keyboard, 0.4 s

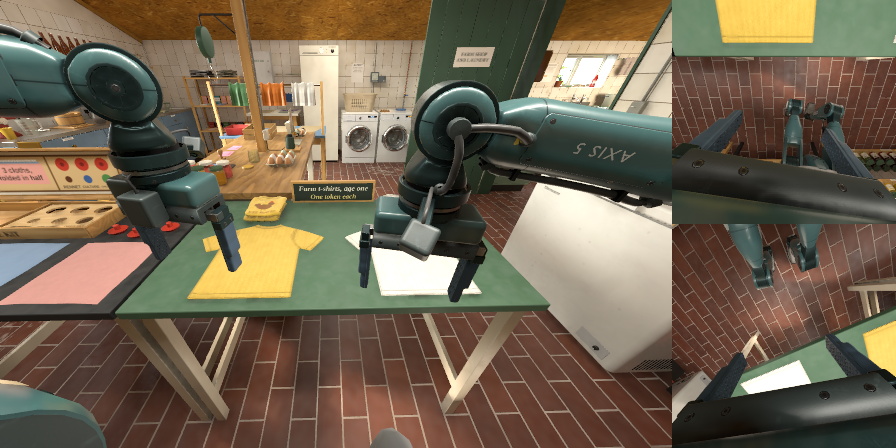R 100 239 218, 0 100 0, -98 0 21, 110. L -203 213 250, 0 100 0, 98 0 -20, 110. Base. Head 12 33. Camera 482, 0 54 84, 100 0 0

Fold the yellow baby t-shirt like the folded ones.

B 33 34 1.6
